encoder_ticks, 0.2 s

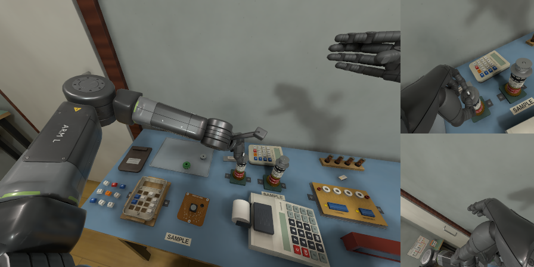R joints 67 42 -18 106 -79 58 -103, 461 -114 505, -19 98 -3, 98 19 -1, 96, tips 15 -12 123, 21 106 124, 4 106 125, -13 107 122, -28 104 102. L joints 105 32 -110 114 51 -57 109, 496 26 136, 3 -35 -93, -100 -8 0, 9, tips 17 -30 107, 18 -63 108, 6 -45 64, -10 -42 57, -21 -41 52. Torso joints 270. Camera 103 30 568, 70 28 -65, 36 -93 -2
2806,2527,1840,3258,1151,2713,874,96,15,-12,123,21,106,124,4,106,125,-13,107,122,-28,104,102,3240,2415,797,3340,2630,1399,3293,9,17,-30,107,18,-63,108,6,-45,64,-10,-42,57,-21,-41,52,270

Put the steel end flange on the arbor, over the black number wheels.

2806,2526,1839,3256,1151,2714,872,96,15,-12,123,21,106,124,4,106,125,-13,107,122,-28,104,102,3238,2415,796,3337,2630,1401,3292,8,17,-30,106,18,-63,108,6,-45,65,-10,-42,57,-21,-41,52,270
